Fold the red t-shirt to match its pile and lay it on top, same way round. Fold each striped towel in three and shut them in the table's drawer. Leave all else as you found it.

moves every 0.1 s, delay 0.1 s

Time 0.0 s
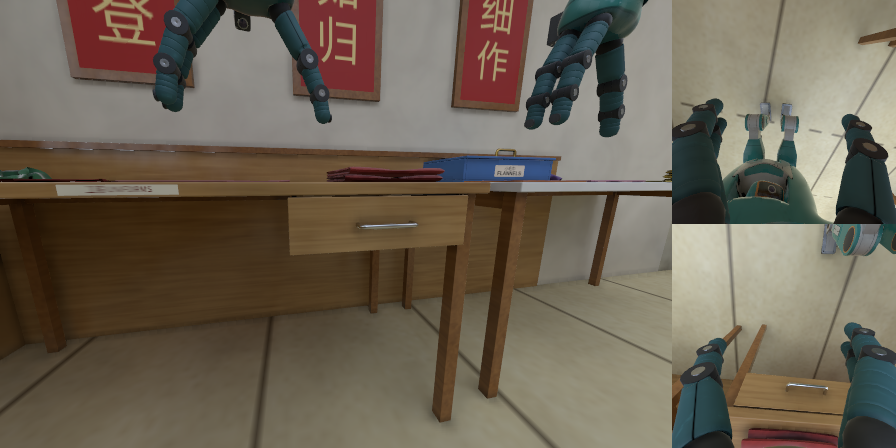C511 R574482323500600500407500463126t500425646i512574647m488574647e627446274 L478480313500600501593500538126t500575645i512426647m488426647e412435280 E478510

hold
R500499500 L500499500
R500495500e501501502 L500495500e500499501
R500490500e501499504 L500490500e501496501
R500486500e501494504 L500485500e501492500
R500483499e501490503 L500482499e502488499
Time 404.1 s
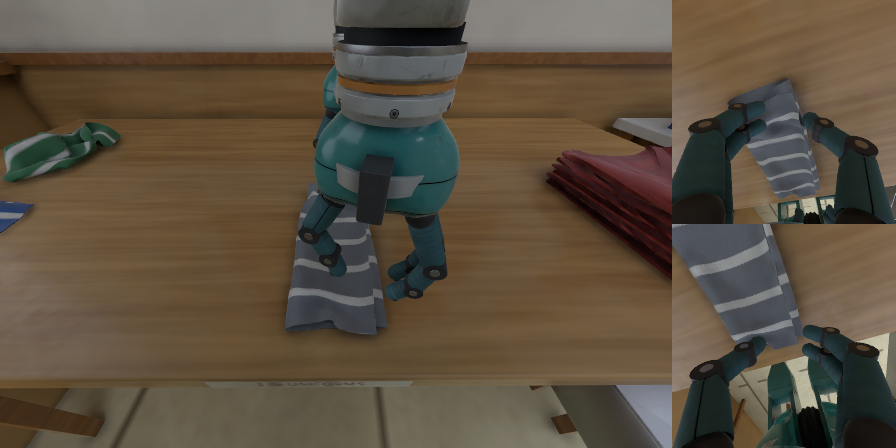C543 R508547284500600500596500472040t500471645i512529647m488528646e581486280 L506547338500600500596500472040t500530646i512472646m488472646e453474286 E500542

R506500500500485500500 L505500500500484500500
R506500500500485500500 L505499501500485500500
R505500500500486500500 L505500500500487500500
R503500500500492500500 L503500499500492500500
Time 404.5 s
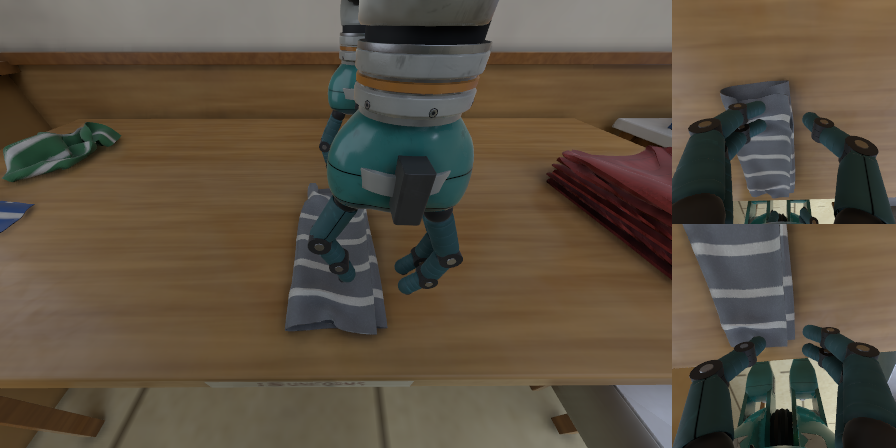C543 R510546284500600500600500495040t500471645i512529647m488528646e583485280 L508546338500600500600500494040t500530646i512472646m488472646e456474286 E500542

hold
hold
R500504500 L499504499
R501509501 L499508498
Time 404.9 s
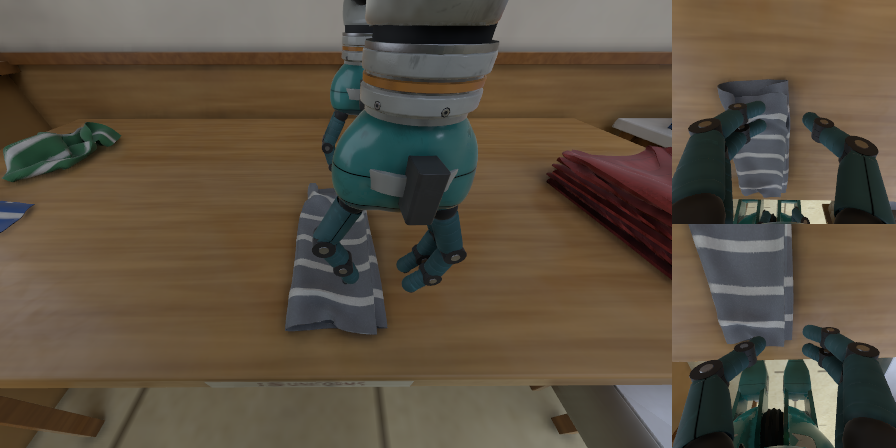C543 R511547284500600500600500500040t500471645i512529647m488528646e584484280 L509547337500600500600500499040t500530646i512472646m488472646e457474285 E500542

R501513502 L498513496
R500515502 L498514495500499500500
R501516502 L498516494
R501516502 L498515495
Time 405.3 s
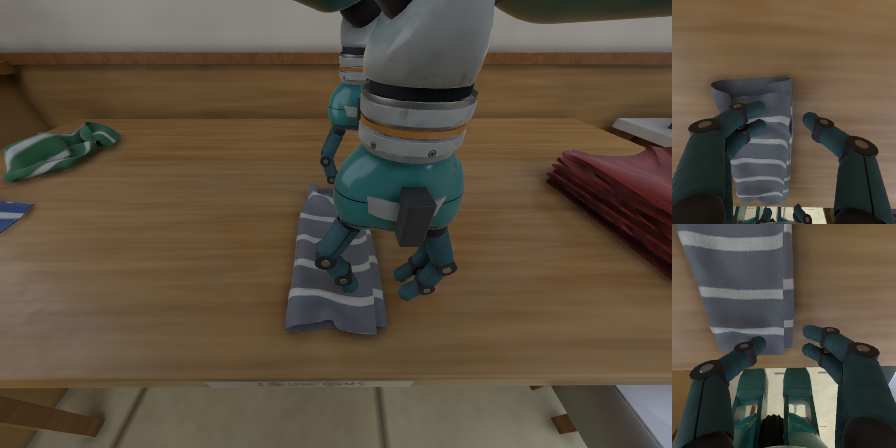C543 R511553284500600500600500500040t500471645i512529647m488528646e584487279 L508552336500600500600500500040t500530646i512472646m488472646e455476285 E500542

R501514502 L498513495
R501511501 L498510496
L499506498
R500502500
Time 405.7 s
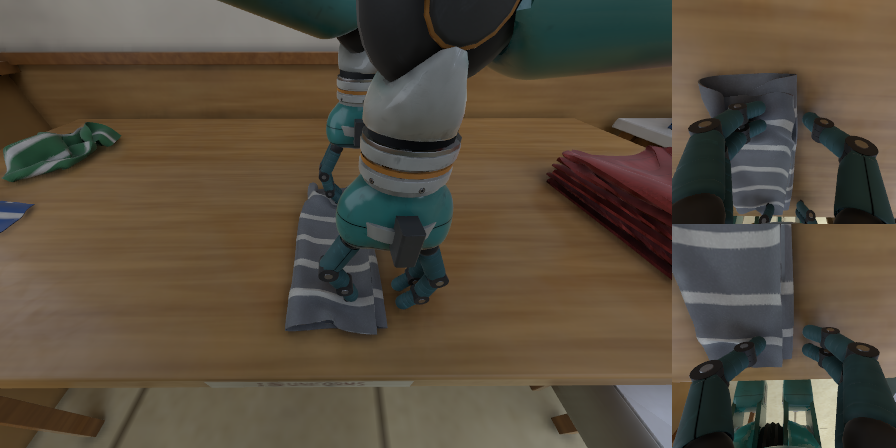C543 R512558285501600500600499500040t500471645i512529647m488528646e584490278 L507557334500600500600500500040t500530646i512472646m488472646e454479285 E500542

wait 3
Lm500499500
R500501500 L500501500
Lm500499501
R500501500 L500502500
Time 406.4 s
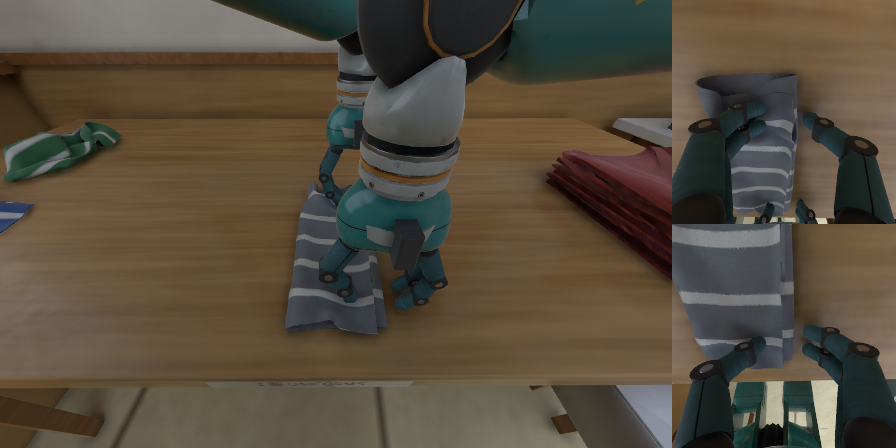C543 R512558285500600500600500500040t500471645i512529647m488528646e584490278 L507557334500600500600500500040t500530646i512472646m488472646e454480285 E500542

R500501500 Lm500499501
R500502500
L500501503
R500501500 L500501505
R500501500 L500501506m500497501
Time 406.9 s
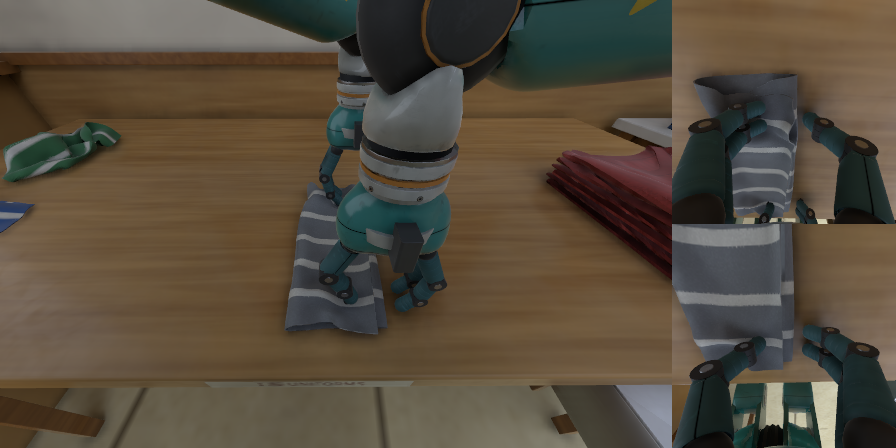C543 R512559285500600500600500500040t500471645i512529647m488528646e584491278 L507558334500600500600500500040t500530646i512472646m488473647e455480285 E500542

R500502500 L500501507i500500501m500498500
L499501507m500498500
Rt500499500 L500501507m500498500
R500502500499500500500 L500501507
